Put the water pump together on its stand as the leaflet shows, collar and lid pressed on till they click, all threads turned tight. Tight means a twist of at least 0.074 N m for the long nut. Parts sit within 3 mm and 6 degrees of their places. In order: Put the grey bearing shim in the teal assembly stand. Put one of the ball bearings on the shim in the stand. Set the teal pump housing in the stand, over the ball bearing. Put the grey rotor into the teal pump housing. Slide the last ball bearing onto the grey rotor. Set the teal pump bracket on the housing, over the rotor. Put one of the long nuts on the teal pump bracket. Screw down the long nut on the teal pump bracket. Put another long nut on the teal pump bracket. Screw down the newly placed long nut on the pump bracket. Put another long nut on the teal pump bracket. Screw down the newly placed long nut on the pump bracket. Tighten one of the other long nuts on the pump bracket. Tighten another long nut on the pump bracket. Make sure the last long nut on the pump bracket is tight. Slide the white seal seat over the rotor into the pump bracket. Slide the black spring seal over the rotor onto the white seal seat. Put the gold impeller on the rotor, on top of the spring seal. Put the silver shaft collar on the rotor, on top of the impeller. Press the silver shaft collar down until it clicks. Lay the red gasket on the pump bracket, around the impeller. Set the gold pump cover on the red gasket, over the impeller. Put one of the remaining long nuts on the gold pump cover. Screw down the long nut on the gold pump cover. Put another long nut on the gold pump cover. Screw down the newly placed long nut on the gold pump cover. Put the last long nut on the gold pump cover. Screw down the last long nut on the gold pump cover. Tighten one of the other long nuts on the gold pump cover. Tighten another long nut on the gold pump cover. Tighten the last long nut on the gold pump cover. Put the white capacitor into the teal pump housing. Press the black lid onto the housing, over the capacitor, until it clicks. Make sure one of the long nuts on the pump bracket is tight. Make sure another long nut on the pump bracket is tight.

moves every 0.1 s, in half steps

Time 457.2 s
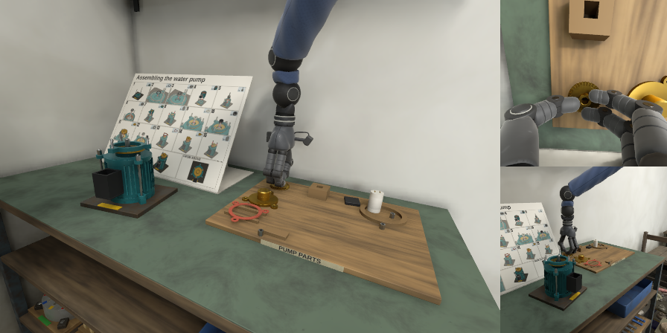C517 R525566425500600500453500411007t500483658i515517661m485507658e536417335

R498474499i500496498
R498470499i500496498
R496468499t500503498m500499499e498488506
R496478499i500495498e496492507
Rt500504498i500495497e493502508
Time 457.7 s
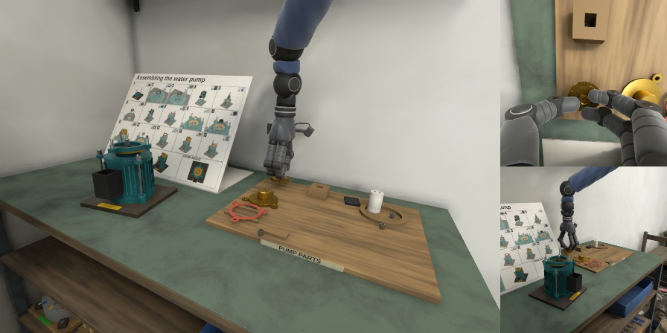C517 R525560425500600500453500411006t500483659i515517660m485507659e537413334

R499496498i500494497m500499499
R499496498t500504498i500496499m500497499
R495496496t500502501i500499502m500500502
R479482487500498500500t500503502i500498502
R459464475t500503502i500497502
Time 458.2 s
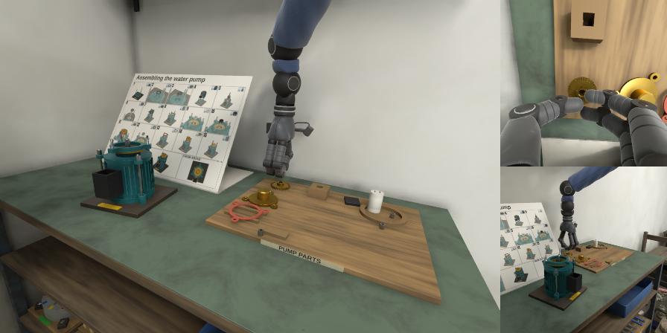C517 R523559424500600500454500411000t500488658i515511660m485506660e538412333

R440450463500498500500t500499500i500500501
R441454466500498500500t500502499i500499499m500498499
R466474482t500504498i500497498m500497498
Rt500505498i500496498m500496498
Rt500504498
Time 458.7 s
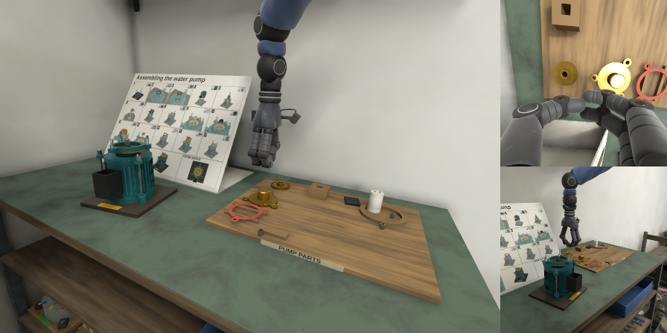C517 R513551418500600501455501411000t500492657i515507659m485505659e541407330

Rt500501500i500499500m500499500
Rt500499500i500501500m500501500
hold
R504502501t500499500i500501501
R522520517t500495501i500505501m500505501
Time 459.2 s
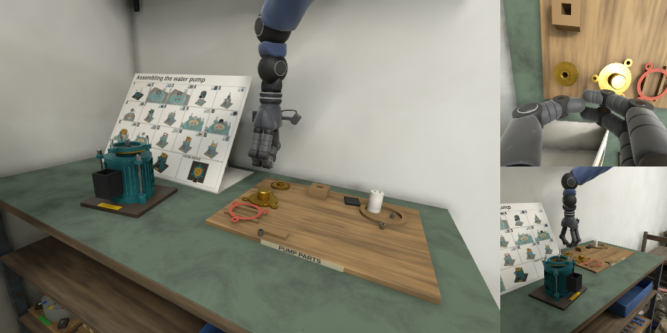C517 R514552419500600500455500411000t500491657i515507659m485506659e541407330

R540536528500502500500t500489502i500511501m500513501
R542540533t500486501i500514501m500516501
R536534527501502498500m500512500
R519516514
R502500501
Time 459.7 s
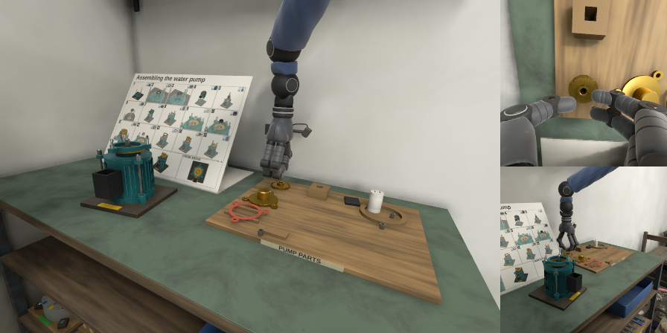C517 R523561426500600499454499411023t500476659i515522660m485522660e536414335

hold
hold
hold
R507518498
R515538498
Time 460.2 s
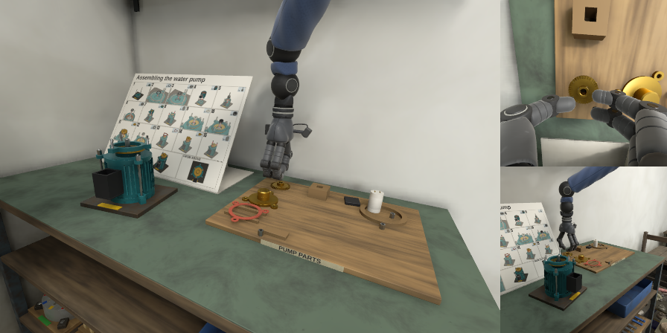C517 R524562425500600500454500411024t500476659i515522661m485523660e536415335

R511536497
R502522499
R497508497
hold
hold
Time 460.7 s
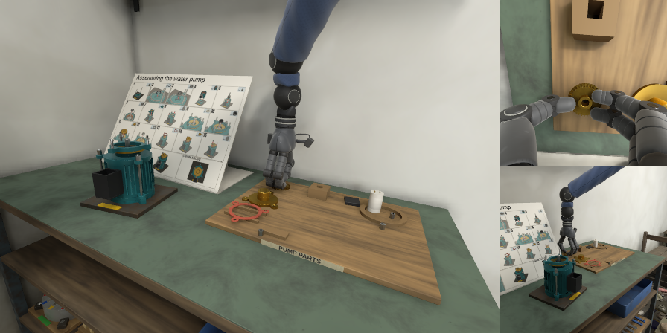C517 R526568425500600500454500411023t500476658i515522660m485522659e535419336

R497500497
R497498497t500505501i500497501m500497501
Rt500506500i500496500m500496500
Ri500495500m500496500
Rt500503500i500495500m500495500
Rt500498500i500495500
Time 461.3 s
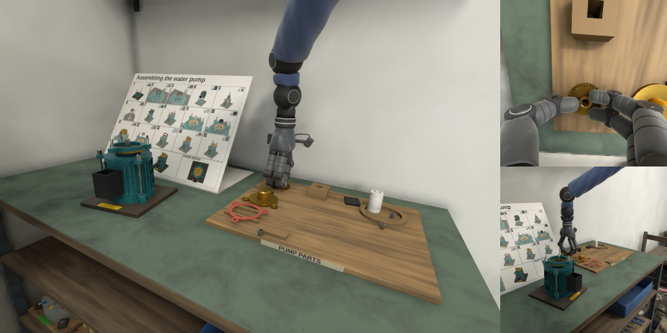C517 R526568425500600500454500411013t500481658i515517660m485518660e535419336

Ri500501500m500496500
Ri500501500m500496500
Rm500496500
Rm500496501
Rt500500501m500501501
Rt500503500i500499500m500500499
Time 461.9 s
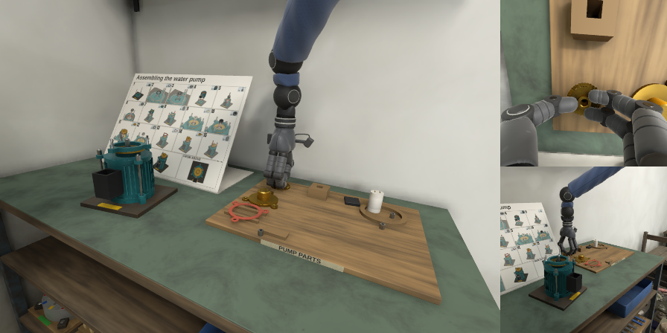C517 R526568425500600500454500411012t500480658i515517660m485512659e535419336

Rt500505498i500497499m500499499
Rt500506497i500496498m500497498
Rt500504498
Rt500504499i500495499m500496499
R499494498
R499492498
R499490498m500498499
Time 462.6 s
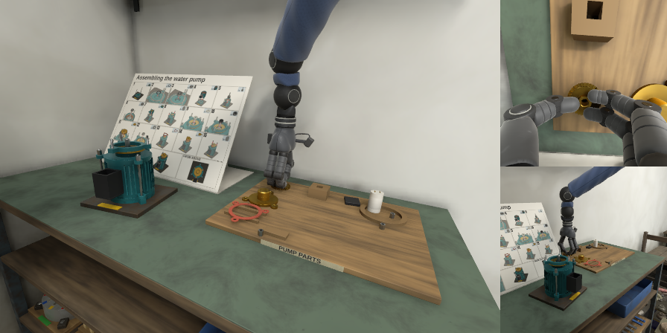C517 R526568425500600500454500411009t500482658i515516660m485511659e535419335

R496486499i500496498
R496478499
R498474499i500496498m500498500
R499470498t500503499i500496498
R497468497
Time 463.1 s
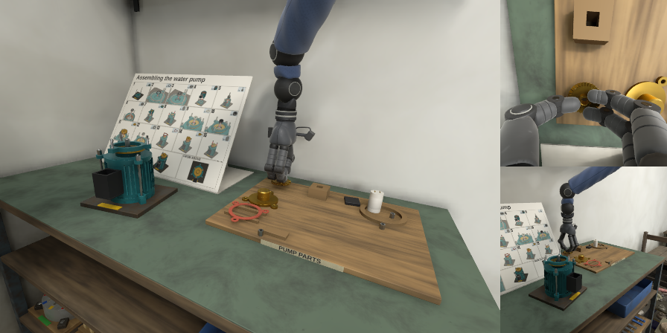C517 R526562425500600500454500411007t500483658i515515660m485510659e537416334

R498476499t500504498i500495497m500498499
R498490499m500497499e491496510
Rt500505497i500494497e491504510
R496496499
Ri500493497
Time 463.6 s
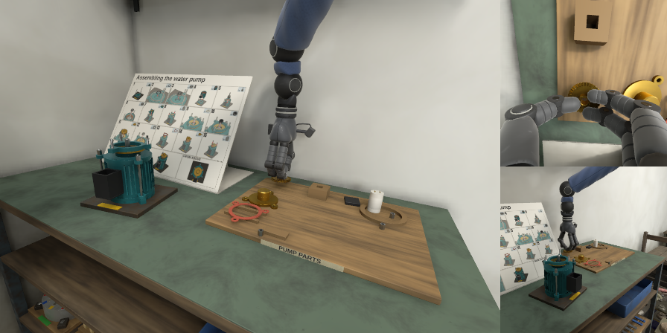C517 R526561425500600500454500411006t500483658i515515660m485509660e537414334

Rm500497499
hold
hold
R499494498
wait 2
R497496497
hold
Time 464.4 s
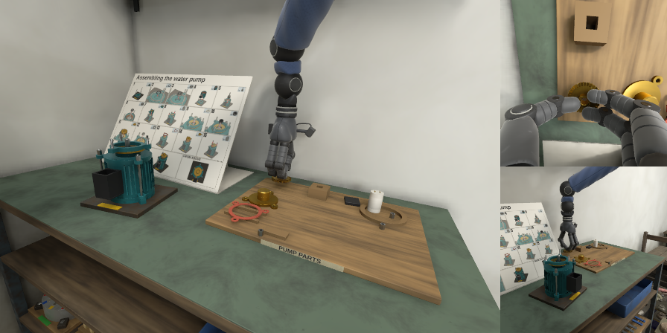C517 R526560425500600500454500411006t500483658i515515661m485508659e537414334

R490488493
R473476486
R457464477500498500500
R446456470
R439452465500498500500
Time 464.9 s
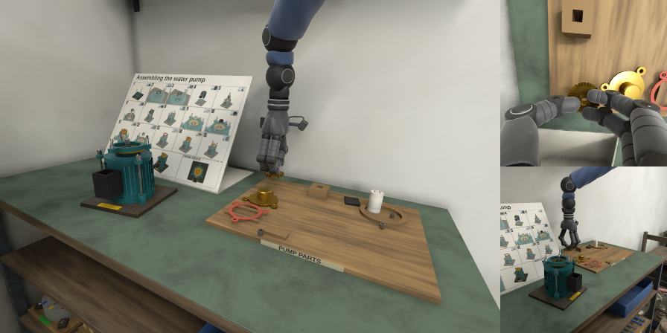C517 R518554421500600501454501411006t500483658i515515661m485508659e541409331

R434454462499496502500
R432454463499496502500e507472492
R431454465e502474499
R427452466498496499500
R427454466
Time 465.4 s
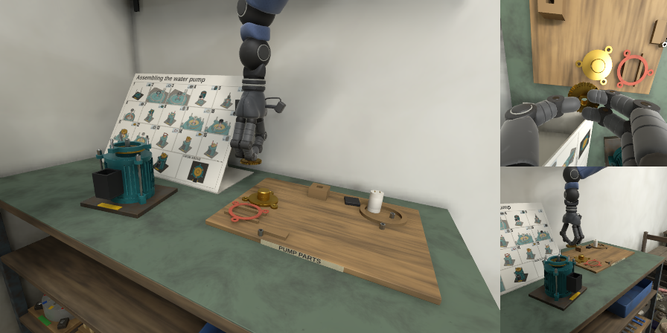C517 R500543411501600501457501410006t500483658i515515661m485508659e543402328

R424454469498496501500
R425456472
R423458473499496502500
R420460474e484482518
R419460478498496499500t500506498i500492496m500499500
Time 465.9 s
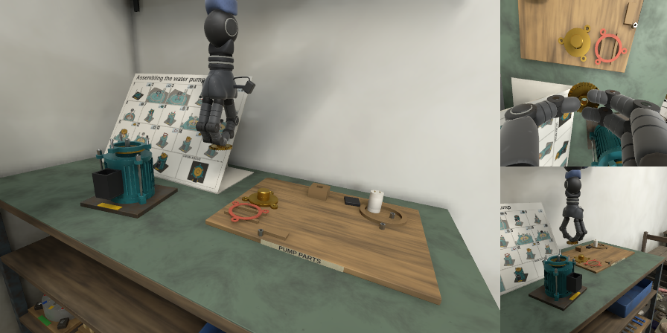C517 R480532404500600501460501408006t500483658i515515661m485508659e542397330

R420460482498496499500
R419462486
R419462486498496501500
R417462490e469486533
R417464492500496500500e459484540
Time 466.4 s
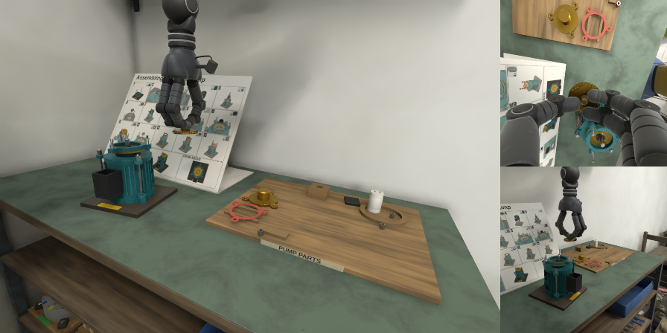C517 R458522400500600500463500407005t500484659i515515661m485508660e534392338

R414470493500496500500e459488540
R411478497500496500500e451496546
R411494497e448508547
R413508499499496502500e449514545
R421520500499496502500
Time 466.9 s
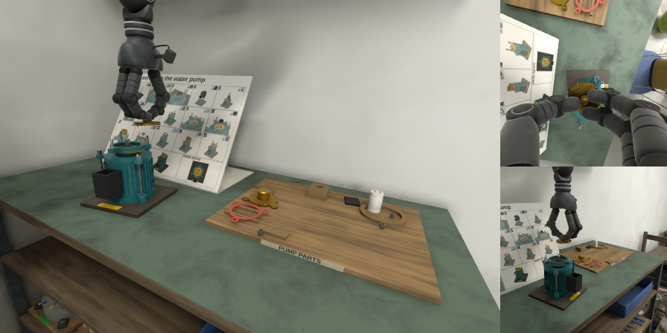C517 R435519400500600500466500406005t500484659i515515661m485508660e520391351

R433520501
R448524499500498500500
R466524501
R481518501
hold
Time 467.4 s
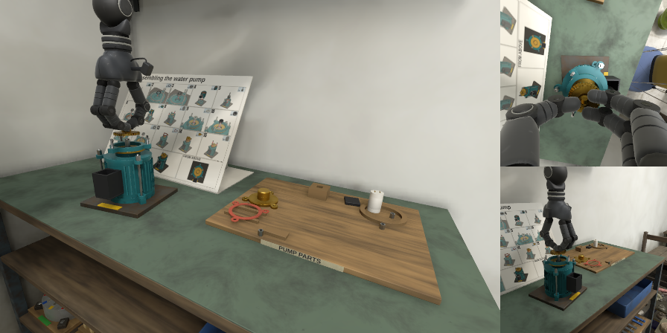C517 R423526401500600500468500405005t500484659i515515661m485508660e511397358

R495498496i500491495
hold
hold
hold
hold
R498498499
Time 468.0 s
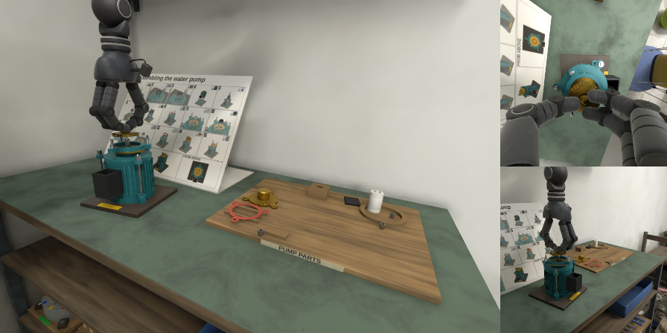C517 R423526400500600500468500405005t500484659i515515661m485508660e511397358

hold
hold
hold
R499502498
R499508496
R499510498
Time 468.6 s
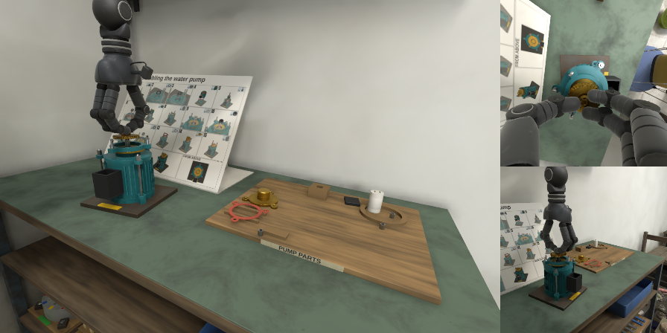C517 R423528400500600500468500405005t500484659i515515661m485508660e511398358

R498508499
R498506499i500491494m500500501
R499506498
hold
hold
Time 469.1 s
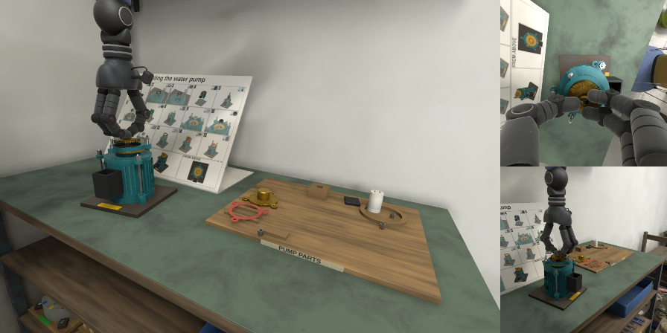C517 R423530400500600500468500405005t500484659i515515661m485508660e511400358

hold
R496504499
R496512499
R499516498
R499514498
hold
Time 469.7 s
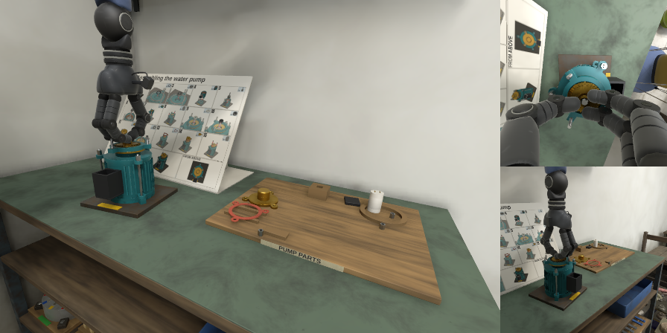C517 R423533400500600500468500405005t500484659i515515661m485508660e511402358

hold
hold
hold
R496500499t500504497i500494496
Rt500501499i500498499
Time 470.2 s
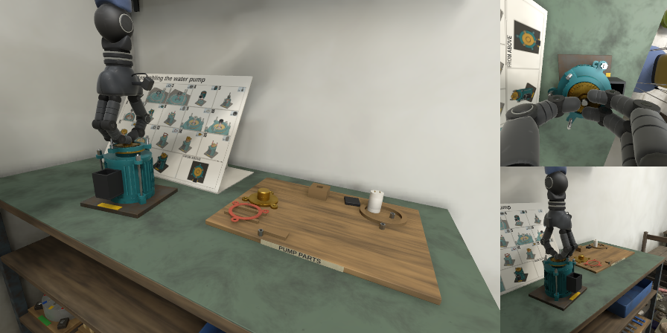C517 R423533400500600500468500405005t500484659i515515661m485508660e511402358

Rt500499500i500501500m500501500
Rt500498500i500502500m500503500
Rt500496500i500504500m500504500
Rt500495500i500505500m500505500
R497498497t500495500i500510500m500512500
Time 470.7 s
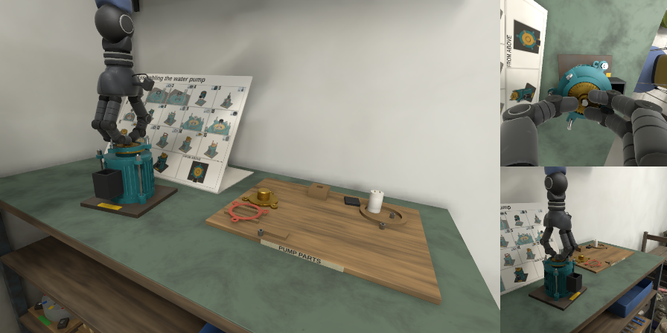C517 R423534401500600500468500405012t500480659i515517660m485512660e511402358

Ri500510500m500510500
Ri500509500
hold
R500492500i500504501
R516466501500506500500i500502501e519476487
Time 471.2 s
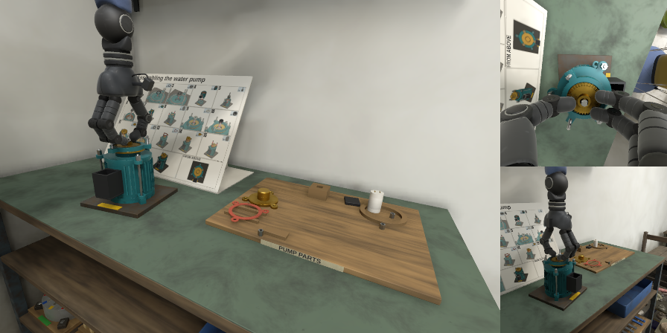C517 R423533400500600500468500405025t500476659i515527660m485522660e511402358

R542440500500514500500t500501500i500500501e535458473
R580438499501524498500i500495500
R611456499500534500500i500494500
R627484502500540500500
R631506501498540499500e572508432
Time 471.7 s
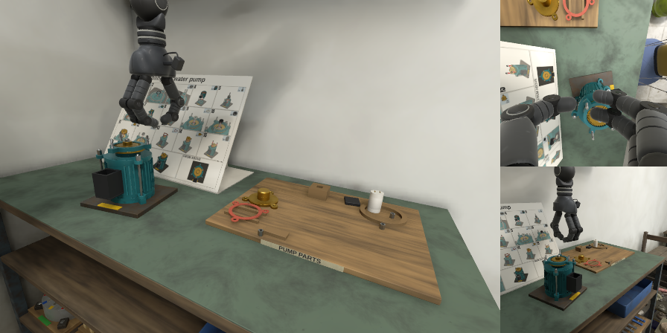C517 R447522401500600501446500416022t500477659i515523660m485522660e528395344

R629520503498540499500e563512435
R626524504501538498500e564516431
R625526501501538498500e557524434
R627522502501540498500e552516436
R627526500501540498500e547520439
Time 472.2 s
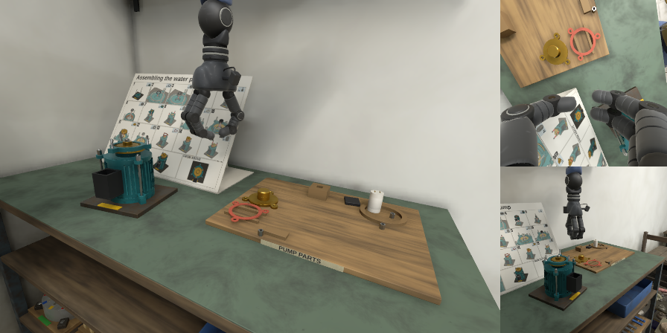C517 R482529402500600500419499441022t500477659i515522660m485522660e544398326

R627526500501538498500e542524444
R627530500501538498500e535522452
R627528502501538498500e530518457
R627528502501540498500
R625526501502540499500
